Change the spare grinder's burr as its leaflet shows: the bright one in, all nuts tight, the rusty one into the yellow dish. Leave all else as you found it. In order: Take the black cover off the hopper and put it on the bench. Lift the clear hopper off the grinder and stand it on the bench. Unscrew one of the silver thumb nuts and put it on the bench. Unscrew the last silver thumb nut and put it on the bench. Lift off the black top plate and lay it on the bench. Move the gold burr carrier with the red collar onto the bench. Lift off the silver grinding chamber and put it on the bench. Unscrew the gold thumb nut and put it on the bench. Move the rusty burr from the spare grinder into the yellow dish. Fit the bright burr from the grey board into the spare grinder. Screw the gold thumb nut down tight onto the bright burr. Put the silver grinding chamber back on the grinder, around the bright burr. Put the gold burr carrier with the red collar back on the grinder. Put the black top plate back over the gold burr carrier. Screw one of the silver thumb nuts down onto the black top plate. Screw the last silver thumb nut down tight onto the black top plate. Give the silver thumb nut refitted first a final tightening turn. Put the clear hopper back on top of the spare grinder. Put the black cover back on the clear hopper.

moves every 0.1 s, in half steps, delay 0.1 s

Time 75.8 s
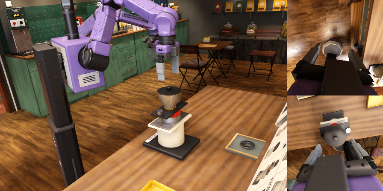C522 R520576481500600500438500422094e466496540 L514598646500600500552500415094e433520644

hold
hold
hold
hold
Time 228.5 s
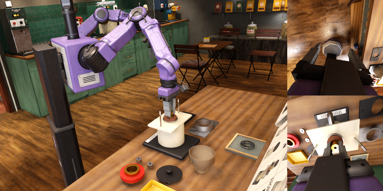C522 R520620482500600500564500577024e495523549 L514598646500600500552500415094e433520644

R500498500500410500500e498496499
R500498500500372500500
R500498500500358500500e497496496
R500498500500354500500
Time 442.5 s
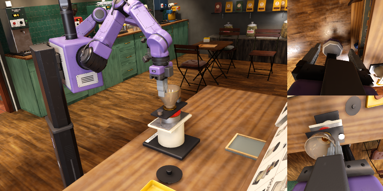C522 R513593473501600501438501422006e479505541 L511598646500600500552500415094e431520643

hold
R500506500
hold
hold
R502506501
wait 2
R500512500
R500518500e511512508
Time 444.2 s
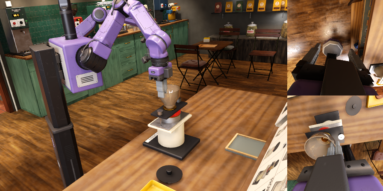C522 R513594472502600502437502422006e479505541 L511598646500600500552500415094e431520643

hold
R500504504
hold
R496506503
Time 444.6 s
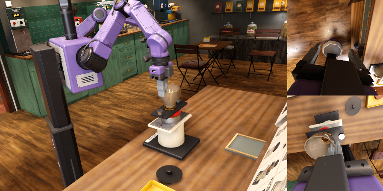C522 R513593473501600501438501422006e479505542 L511598646500600500552500415094e431520643

R497506501
hold
R498506499
R499506497
R501506498
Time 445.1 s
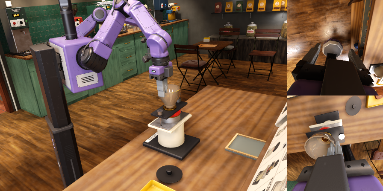C522 R513593473501600501437502422006e479505542 L512598646500600500552500415094e431520643

hold
R503504499
hold
hold
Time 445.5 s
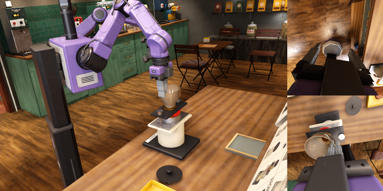C522 R513593473501600501438502422006e479505541 L511598646500600500552500415094e431520643

hold
R500512500
R497518501
hold
hold
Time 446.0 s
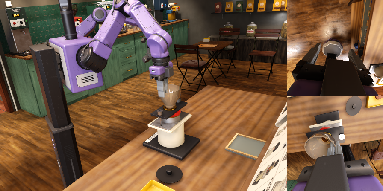C522 R513594473501600501438502422006e479505541 L511598646500600500552500415094e431520643

hold
R501516503
hold
hold
R504510502
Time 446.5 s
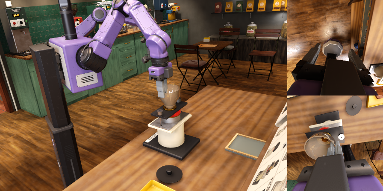C522 R513594472502600502437503422006e479505540 L511598646500600500552500415094e431520643

R506504501
R505502503
R504504505
R500504504
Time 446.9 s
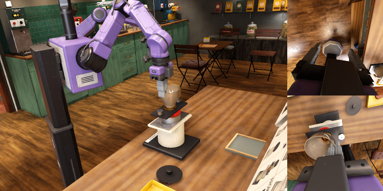C522 R513594473501600501438501422006e479505541 L511598646500600500552500415094e431520643

R497506505
R495506502
hold
R495506497
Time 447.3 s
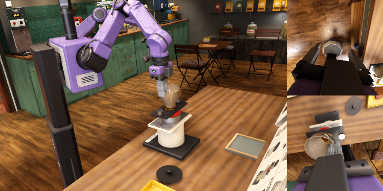C522 R513593473502600501437502422006e479505542 L512598646500600500552500415094e431520643

hold
R498506495498498504500
R500504496
R502504496
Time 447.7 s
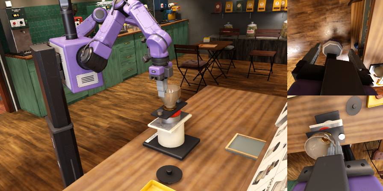C522 R513594473502600502438502422006e479504541 L512598646500600500552500415094e431520643

R504504500
hold
hold
hold
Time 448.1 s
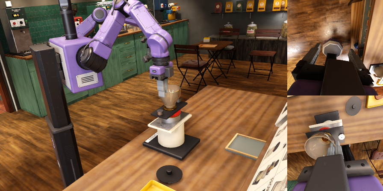C522 R513593473501600501438501422006e479505541 L511598646500600500552500415094e431520643

R500512500
R497518501
hold
R497518501
hold
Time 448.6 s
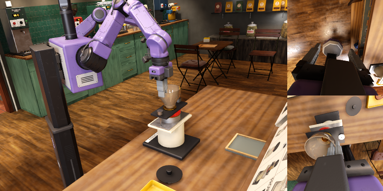C522 R513594473502600501438502422006e479504541 L511598646500600500552500415094e431520643

hold
hold
R501500503
R501486503
R501484503
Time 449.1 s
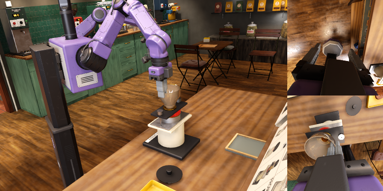C522 R513594473502600501438502422006e479504541 L511598646500600500552500415094e431520643

hold
hold
hold
hold
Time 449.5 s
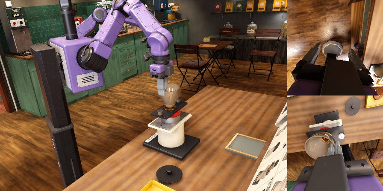C522 R513592473500600500438500422005e478504542 L512598646500600500552500415094e431520643

hold
hold
R501498498
R500498496
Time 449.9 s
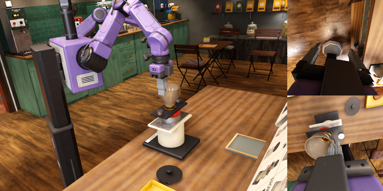C522 R513592473500600500438500422005e478504542 L512598646500600500552500415094e431520643

hold
hold
hold
hold
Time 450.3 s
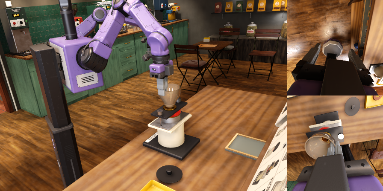C522 R513592472500600500438500422005e478504541 L512598646500600500552500415094e431520643

R498500499
hold
hold
hold
hold
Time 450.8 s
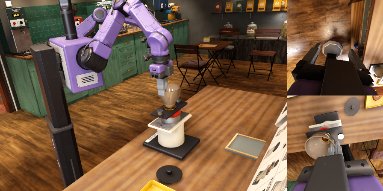C522 R513592472500600500438500422005e478504541 L512598646500600500552500415094e431520643

R499500502e506504505
R499504502e506506505
R499510502
R499518502
R499520502
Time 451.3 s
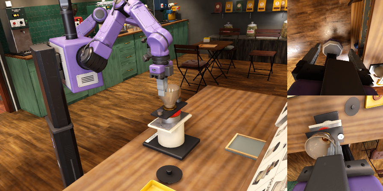C522 R513593472500600500438500422005e479505542 L512598646500600500552500415094e431520643

R498520499
R500514500
hold
hold
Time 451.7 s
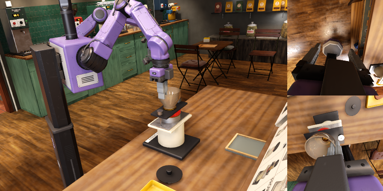C522 R513596472500600500438500422005e480506541 L512598646500600500552500415094e431520643

hold
R500502500500500500518
hold
hold
